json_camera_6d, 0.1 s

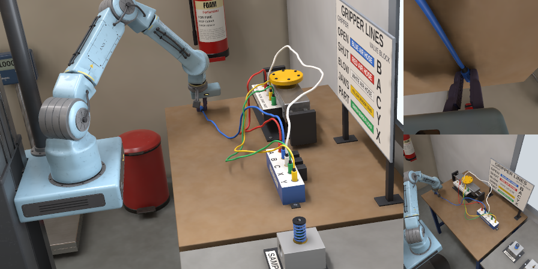R -7 -96 2188, 7 76 64, -98 16 -8, 13. Camera 870, -11 -90 -43
{"arm": {"position": [-0.007, -0.096, 2.188], "rotation": [0.169, 0.626, -0.762, -0.983, 0.162, -0.084], "gripper": 0.013}}

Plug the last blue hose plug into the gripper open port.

{"arm": {"position": [-0.008, -0.097, 2.187], "rotation": [0.178, 0.624, -0.761, -0.981, 0.171, -0.090], "gripper": 0.000}}
